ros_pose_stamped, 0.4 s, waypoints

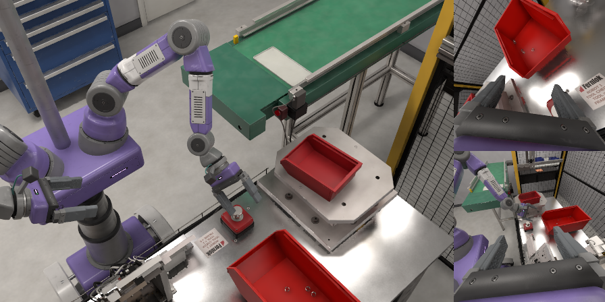R 408 -84 483, 17 87 -46, 99 -13 11, 94. L 509 310 191, 78 7 -62, -49 -55 -68, 94. Camera 1116 -208 1378, -51 39 -76, 63 78 -3
right_pose: {position: {x: 0.4083, y: -0.0842, z: 0.4835}, orientation: {x: -0.624, y: -0.586, z: -0.418, w: 0.304}}
right_gripper: {position: 0.0940}
left_pose: {position: {x: 0.5092, y: 0.3096, z: 0.1906}, orientation: {x: -0.800, y: 0.415, z: -0.365, w: 0.234}}
left_gripper: {position: 0.0940}

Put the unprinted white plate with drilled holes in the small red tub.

right_pose: {position: {x: 0.4084, y: -0.0844, z: 0.4834}, orientation: {x: -0.624, y: -0.586, z: -0.419, w: 0.304}}
left_pose: {position: {x: 0.4544, y: 0.2262, z: 0.1402}, orientation: {x: -0.659, y: 0.580, z: -0.399, w: 0.264}}
